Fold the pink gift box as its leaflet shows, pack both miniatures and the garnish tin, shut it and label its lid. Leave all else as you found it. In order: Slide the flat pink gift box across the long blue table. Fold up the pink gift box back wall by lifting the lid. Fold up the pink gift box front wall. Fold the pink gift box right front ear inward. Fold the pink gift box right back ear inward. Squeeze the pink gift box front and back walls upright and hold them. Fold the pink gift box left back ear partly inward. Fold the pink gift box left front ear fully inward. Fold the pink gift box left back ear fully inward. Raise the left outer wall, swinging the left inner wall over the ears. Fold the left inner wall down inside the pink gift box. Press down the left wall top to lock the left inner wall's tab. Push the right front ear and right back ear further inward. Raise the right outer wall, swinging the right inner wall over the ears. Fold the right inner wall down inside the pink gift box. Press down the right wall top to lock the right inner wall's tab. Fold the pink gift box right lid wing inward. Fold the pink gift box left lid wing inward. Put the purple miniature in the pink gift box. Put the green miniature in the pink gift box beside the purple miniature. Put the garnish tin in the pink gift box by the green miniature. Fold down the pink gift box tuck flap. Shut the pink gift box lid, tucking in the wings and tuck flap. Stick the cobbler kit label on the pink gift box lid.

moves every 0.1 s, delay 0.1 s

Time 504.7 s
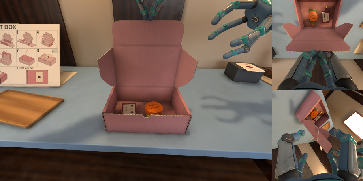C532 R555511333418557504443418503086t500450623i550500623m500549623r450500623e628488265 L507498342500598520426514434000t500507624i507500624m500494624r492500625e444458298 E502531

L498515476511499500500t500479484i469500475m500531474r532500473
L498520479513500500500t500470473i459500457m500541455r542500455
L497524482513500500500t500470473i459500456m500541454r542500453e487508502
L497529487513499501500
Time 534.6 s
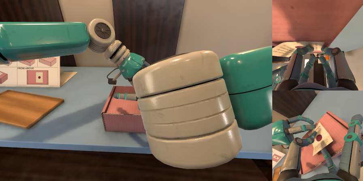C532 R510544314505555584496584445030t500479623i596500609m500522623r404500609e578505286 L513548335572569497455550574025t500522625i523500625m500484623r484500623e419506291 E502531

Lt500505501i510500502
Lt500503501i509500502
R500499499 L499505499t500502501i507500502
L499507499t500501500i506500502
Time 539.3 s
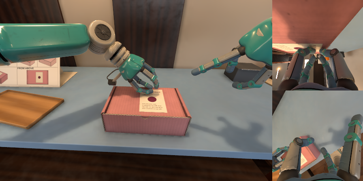C532 R558529314503588547495547412029t500479623i596500609m500521623r404500609e626481269 L513548335571571496454550573018t500516624i519500624m500484623r484500623e419504291 E502531

L497496467t500501499i498500499
L498512474i496500499
L499520489t500501500
R500499500 L500503498i498500499
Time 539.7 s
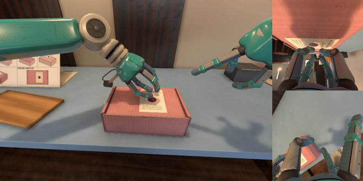C532 R558529314503588547495547412029t500479623i596500609m500521623r404500609e626481269 L512549325570571496454550573018t500516623i517500624m500484623r484500623e413508288 E502531

L499484496e495490504
L500483481t500502501
L499495466
L498512474
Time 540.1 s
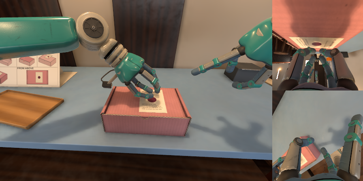C532 R558529314503588547495547412029t500479623i596500609m500521623r404500609e626481269 L511546322570571496454550573018t500516623i516500623m500484623r484500623e411505289 E502531

L499522491
L500517499
hold
L499507499t500505502i504500502
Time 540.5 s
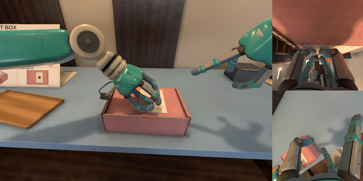C532 R558529315503588547495547412029t500479623i596500609m500521623r404500609e626481269 L511551316571570496454550574015t500512621i513500621m500484623r484500623e408509286 E502531

Lt500506503i505500503
L499504499t500512503i511500503m500496500r496500500
L499490499t500523503i522500503m500487500r487500500
L496476499t500529502i529500502m500485500r485500500
L481472500t500526501i520500501
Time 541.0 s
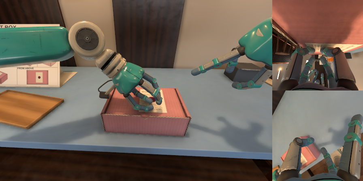C532 R558529314503588547495547412029t500479623i596500609m500521623r404500609e626481269 L510547316570571496454550573041t500530624i528500624m500475623r475500623e407507287 E502531

L465477498t500505500i506500500
L457482498t500495500i497500500
L456483498t500491500
L457483498
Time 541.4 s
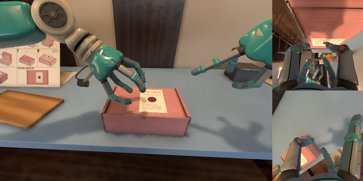C532 R558529314503588547495547412029t500479623i596500609m500521623r404500609e626481269 L494538315570571496454550573052t500534624i533500624m500469623r469500623e393502283 E502531

L456483498e466485484
L456483498e467485482
L456483499e470485481
L457484498
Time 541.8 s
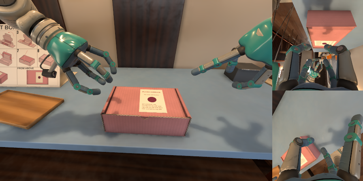C532 R558529314503588547495547412029t500479623i596500609m500521623r404500609e626481269 L477532315570571496454550573050t500532623i532500624m500469623r468500623e381497277 E502531

L460484498
L475490499
hold
L500499500
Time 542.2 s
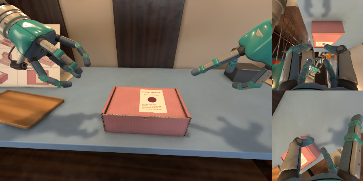C532 R558529315503588547495547412029t500479623i596500609m500521623r404500609e626481269 L463528315570571496454550573050t500532623i532500624m500469623r468500623e372492270 E502531

hold
hold
hold
hold
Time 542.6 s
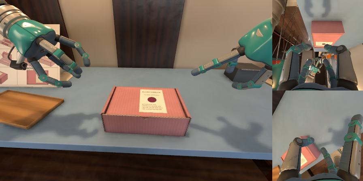C532 R558529314503588547495547412029t500479623i596500609m500521623r404500609e626481269 L463528315570571496454550573050t500532623i532500624m500469623r468500623e371492270 E502531

hold
hold
hold
hold
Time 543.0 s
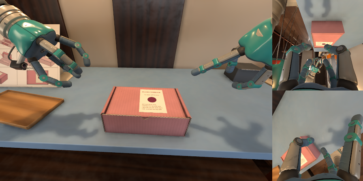C532 R558529314503588547495547412029t500479623i596500609m500521623r404500609e626481269 L463528315570571496454550573050t500532623i532500624m500469623r468500623e371492270 E502531

done
